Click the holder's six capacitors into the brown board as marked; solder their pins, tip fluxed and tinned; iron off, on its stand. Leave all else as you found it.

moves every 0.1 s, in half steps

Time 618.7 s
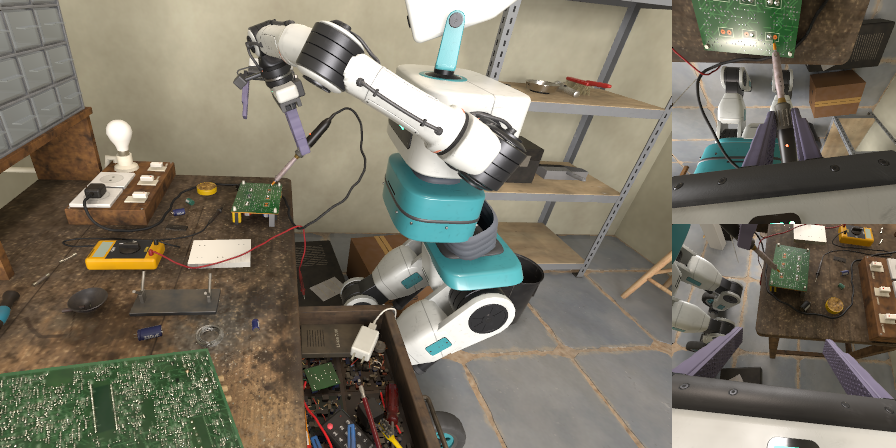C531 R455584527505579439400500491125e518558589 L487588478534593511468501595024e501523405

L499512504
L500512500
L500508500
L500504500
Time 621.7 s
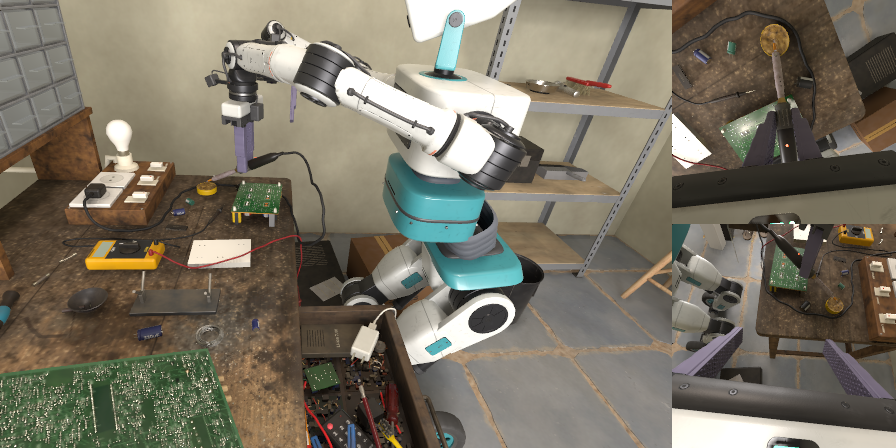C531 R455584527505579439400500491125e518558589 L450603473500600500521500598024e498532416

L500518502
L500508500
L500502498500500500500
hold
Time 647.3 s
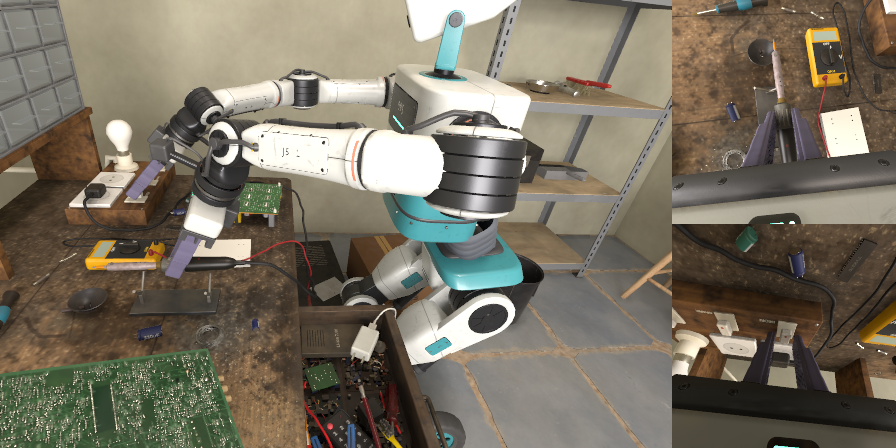C531 R393608442436576490515500401028e481557509 L442606375454588509485483597024e539535334

R526450517
R541436535
R546438558
R545454577 L500500500
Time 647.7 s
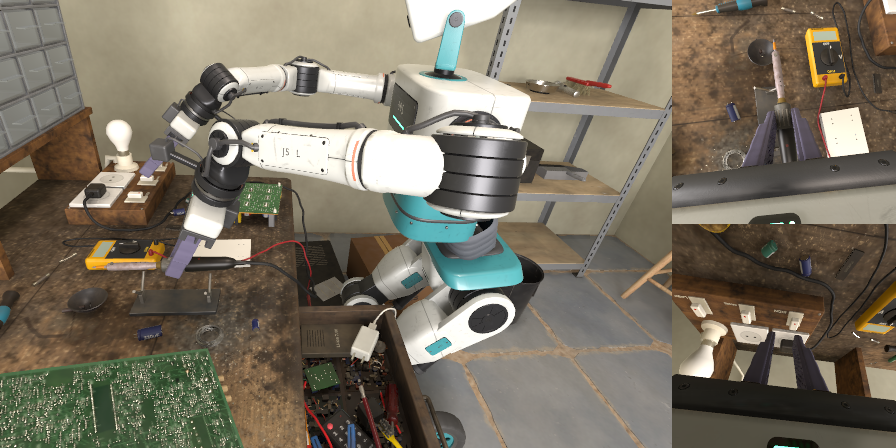C531 R401596449436576490515500401028e480551522 L442606375454588509485482597024e539535334

R542466587 L501510496
R544470591 L502524488500500502500
R544470591 L502532484
R542468587 L500532486
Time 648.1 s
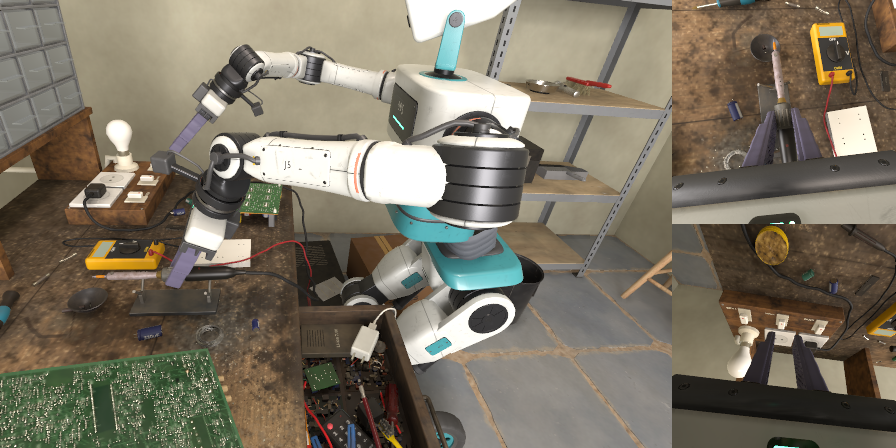C531 R409590466436576490516500401028e483547544 L443610373454588509485482597024e540538333

R536474574 L499526490
R526482555 L497516494500500500518e501514496
R514490530 L499508496e500510498
L500504498e502508498
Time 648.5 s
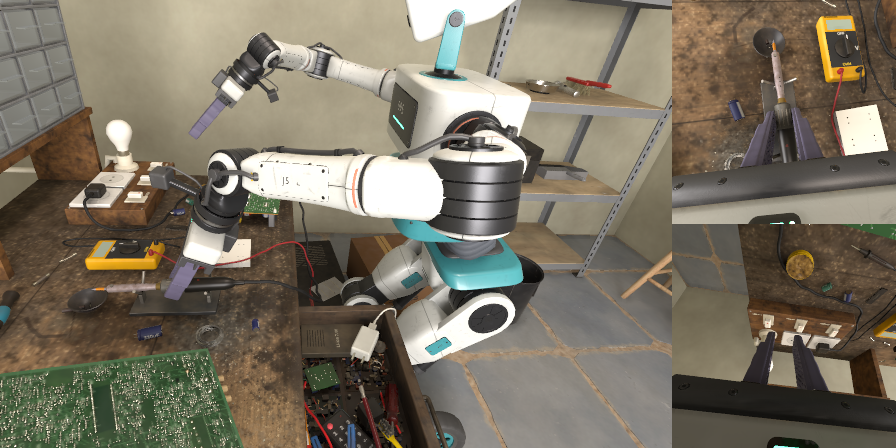C531 R417584481436576490516500401028e488546556 L443615371454588509485482597036e540540333

Le500502500
hold
hold
hold
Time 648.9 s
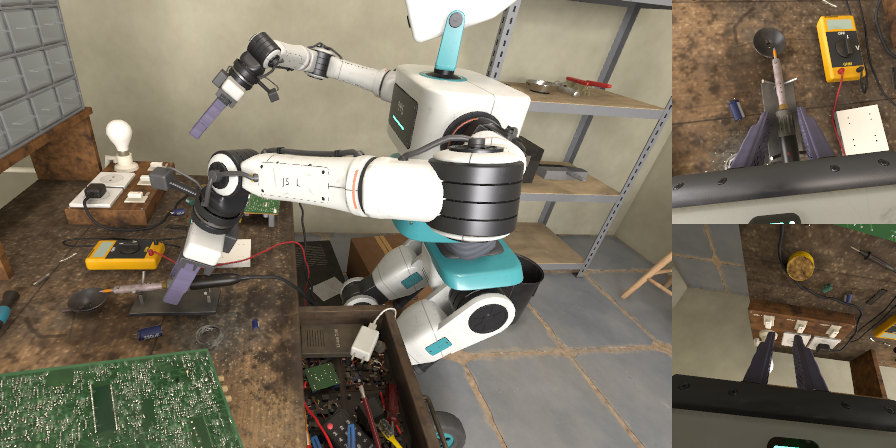C531 R417584481436576490515500401028e488546556 L442615371454588509485482597042e540540333

hold
L508488499
L516472498
L526450497498500498500
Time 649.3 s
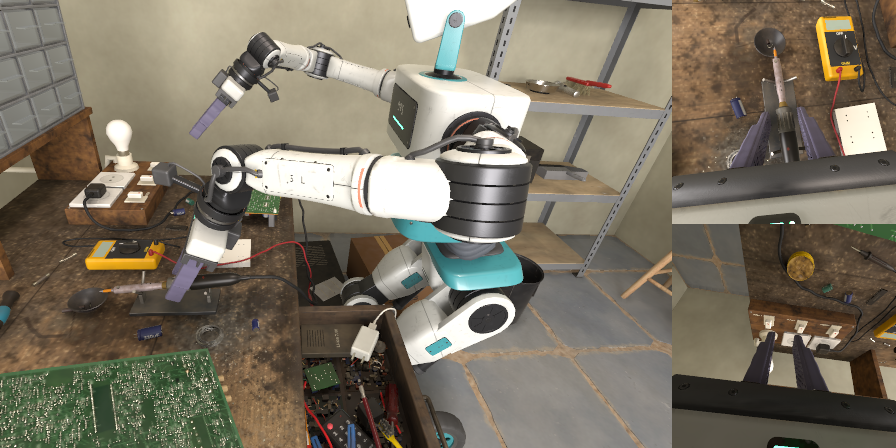C531 R417584481436576490515500401028e488546556 L444612371453588509485482597042e542540332

L534432497495500495500
L538424501492502489500
L539424505489502481500
L540424509487502478500e483450521
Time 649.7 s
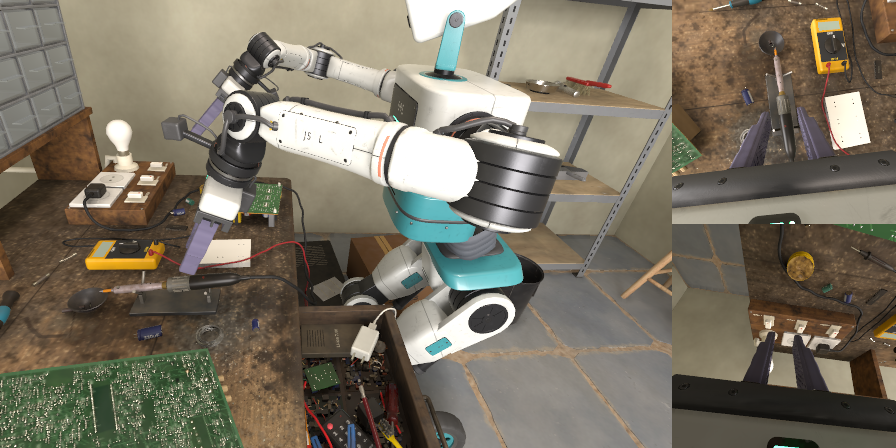C531 R417584481436576490515500401028e488546556 L451598371459591506485487598042e545535332

L538428509487502476500e477444527
L529446506489500481500e479460523
L519466506492500487500
L508482503
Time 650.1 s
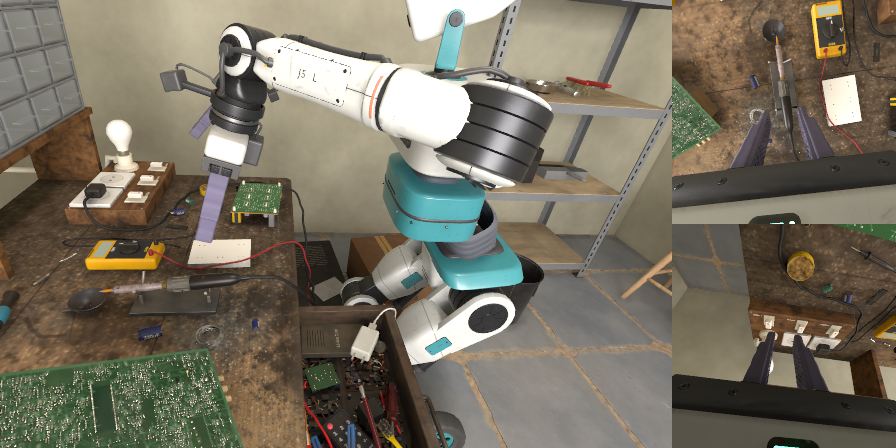C531 R417584481436576490515500401028e488546556 L459585372473596497485498599042e541526336

hold
hold
hold
hold
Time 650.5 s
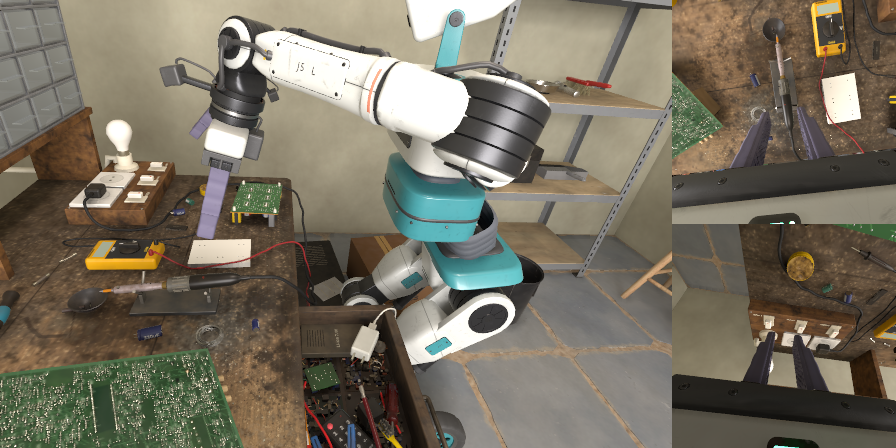C531 R417584481436576490515500401028e488546556 L459583372474596496485500599042e541526337

hold
hold
hold
hold
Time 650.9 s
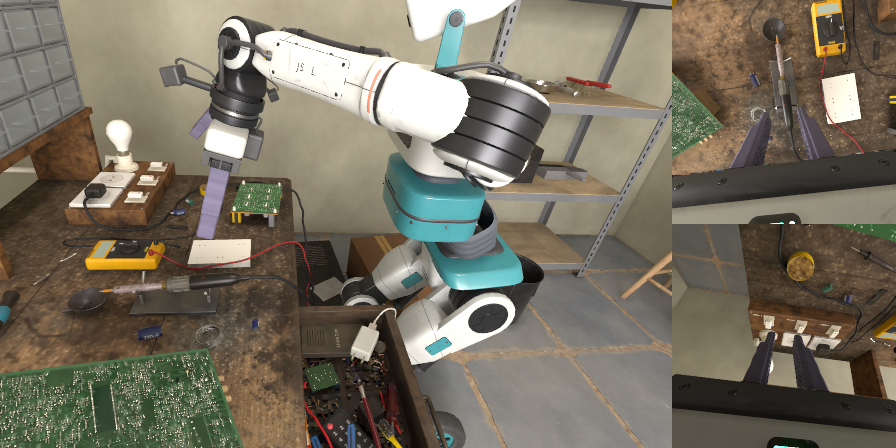C531 R417584481436576490515500401028e488546556 L459583372474596496485500599042e541526337

hold
hold
hold
hold
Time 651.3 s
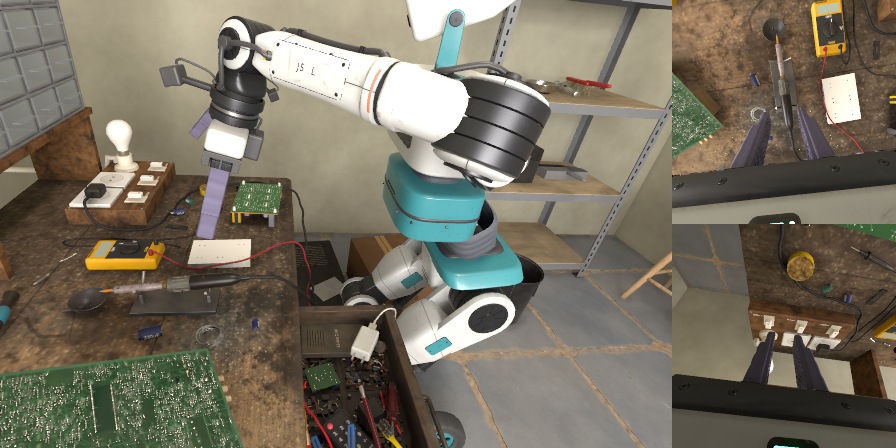C531 R417584481436576490515500401028e488546556 L459583372474597496485500599042e541526337

hold
hold
hold
hold
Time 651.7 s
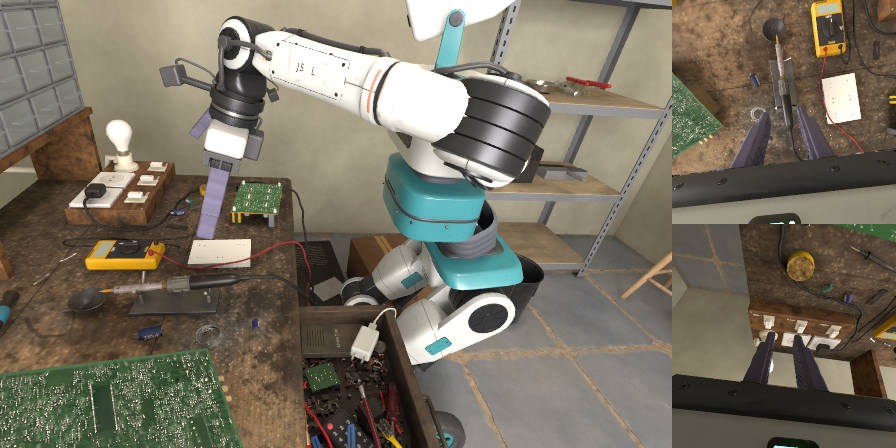C531 R417584481436576490515500401028e488546556 L459583372474596496485500599042e541526337

hold
hold
hold
R506504503494512497500
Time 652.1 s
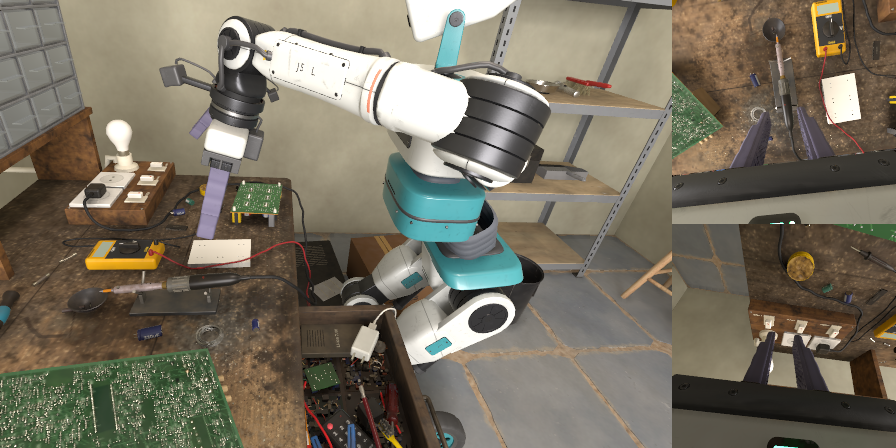C531 R417584481436576490515500401028e488546556 L459583372474596496485500599042e541526337

R513512506487526492500
R519518509480538487500
R526522511476550483500
R528524512474554483500
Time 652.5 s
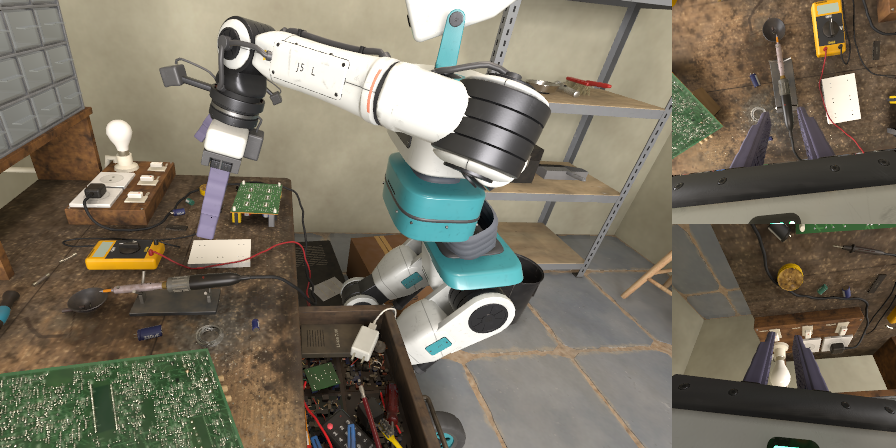C531 R421588483441581496486485402028e487547554 L459583372474596496485500599042e541526337

R528526512472554484500
R528526510471556482500
R530524510471556482500
R530524510474554483500
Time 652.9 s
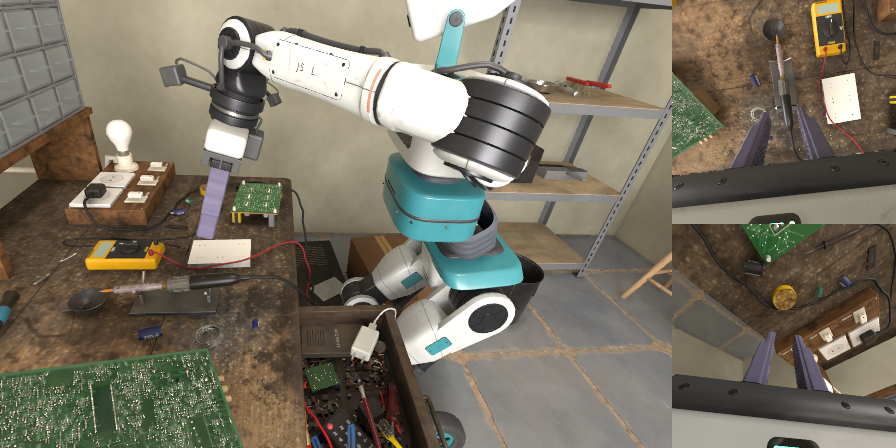C531 R426593485450587500450471418028e486551553 L459583372474596496485500599042e541526337

R529524508474554483500
R529526508471554482500
R529524508471554482500
R529524508471556482500
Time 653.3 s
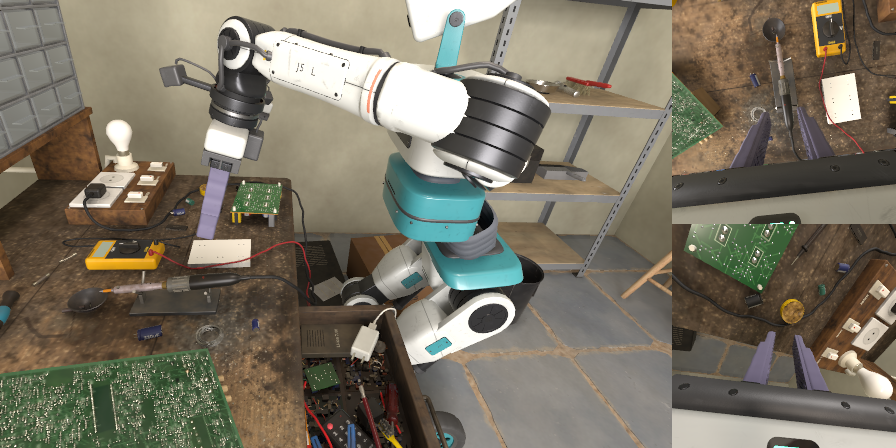C531 R433598487462593499418466453028e487555555 L459583372474596496485500599042e541526337

R527522506472556484500
R527524506474554483500
R529524506473554481500
R529522504471554482500
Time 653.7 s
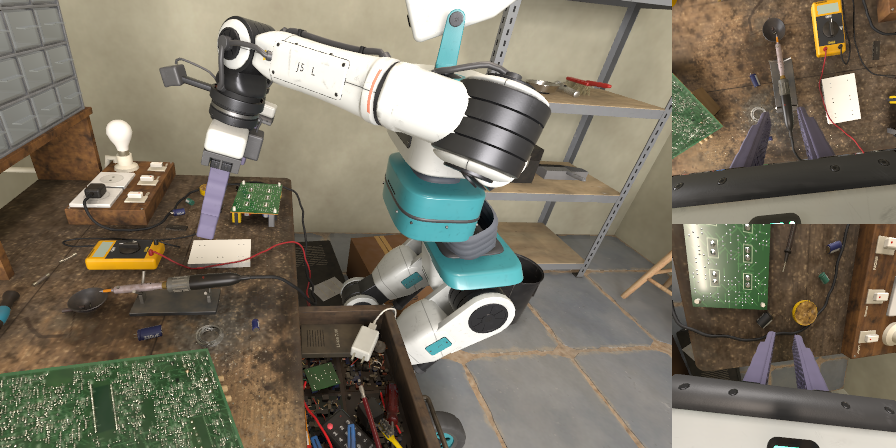C531 R440604488474596491403475505028e489560559 L459583372474596496485500599042e541526337

R527522504472554484500
R527522506472556484500
R525520505474552483500
R521516503478542487500
